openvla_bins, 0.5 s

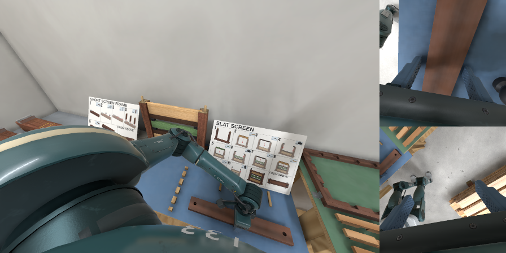R 543 170 -49, 0 79 61, 75 41 -53, 110. L 196 387 536, 0 79 61, 30 -59 75, 74. Base. Head 42 38. Camera 649, 0 -79 -61

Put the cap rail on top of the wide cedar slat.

128 128 128 128 128 128 255 128 129 128 128 128 128 78 128 128 128 128 128
